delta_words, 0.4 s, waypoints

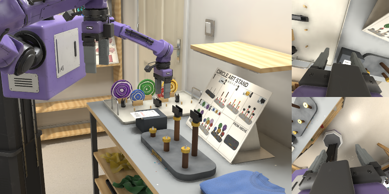R -134 236 1047, 0 100 0, -23 0 -97, 94. L 78 528 1722, 0 100 -1, 45 -1 -89, 70. Base. Camera 665, 0 30 95, 100 0 0

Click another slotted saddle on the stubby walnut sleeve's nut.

R right 0 tipaway 0 L left 15 down 54 away 174 ccw 2 B500500500
